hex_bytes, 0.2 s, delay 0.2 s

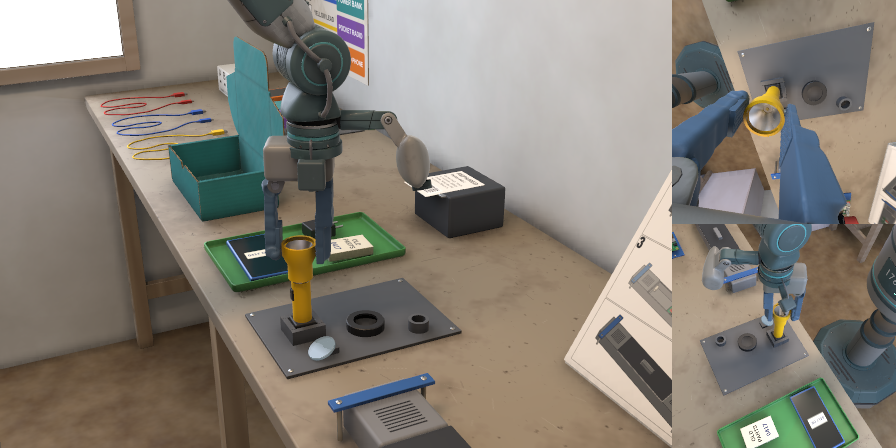R -36 461 956, -1 100 0, 100 1 -6, 44. Camera 590, -1 41 91, 100 2 0

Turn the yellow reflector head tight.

7FB804801800800800678
